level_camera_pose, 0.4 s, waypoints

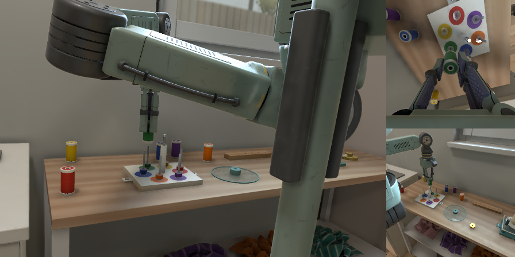R -105 145 790, 0 100 0, 13 0 -99, 27. Base. Camera 280, 2 18 98, 100 -9 0
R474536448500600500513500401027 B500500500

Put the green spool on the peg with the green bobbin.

R474537448500600500513500401022
